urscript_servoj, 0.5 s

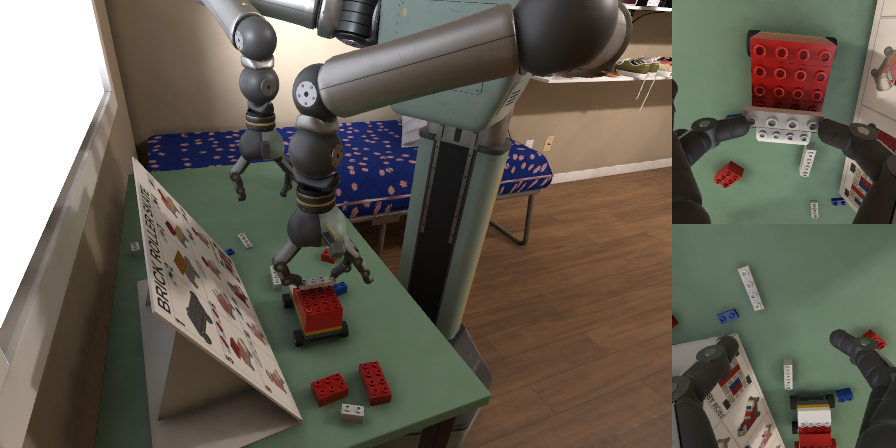R joints 110 54 -121 133 -72 -2 20, 384 -252 136, 1 -1 -100, -83 55 -1, 75, tips 0 -48 145, 23 103 129, 0 45 146, -23 99 132. L joints 98 8 -113 89 -69 9 -43, 507 11 101, -3 1 -100, 83 -56 -3, 51, tips 0 35 131, 23 -86 141, 0 -33 132, -23 -86 141. Torso joints 682. Base. Camera 928 355 530, -70 -51 -50, -62 79 5
servoj([1.9122, 0.9416, -2.1055, 2.3286, -1.2545, -0.0389, 0.3433]) # right
rq_move(103) # right
set_thumb([0.000, -0.048, 0.145]) # right
set_index([0.023, 0.103, 0.129]) # right
set_middle([0.000, 0.045, 0.146]) # right
set_ring([-0.023, 0.099, 0.132]) # right
servoj([1.7039, 0.1450, -1.9698, 1.5617, -1.2084, 0.1618, -0.7462]) # left
rq_move(152) # left
set_thumb([0.000, 0.035, 0.131]) # left
set_index([0.023, -0.086, 0.141]) # left
set_middle([0.000, -0.033, 0.132]) # left
set_ring([-0.023, -0.086, 0.141]) # left
set_torso([0.682])
set_base([0.000, 0.000, 0.0000])

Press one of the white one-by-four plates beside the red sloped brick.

rq_move(102) # right
set_middle([0.000, 0.046, 0.146]) # right
set_ring([-0.023, 0.102, 0.129]) # right
servoj([1.6962, 0.1415, -1.9725, 1.5509, -1.2035, 0.1612, -0.7505]) # left
rq_move(182) # left
set_thumb([0.000, 0.022, 0.126]) # left
set_index([0.023, -0.080, 0.144]) # left
set_middle([0.000, -0.012, 0.124]) # left
set_ring([-0.023, -0.079, 0.144]) # left
set_base([0.000, 0.000, -0.0002])
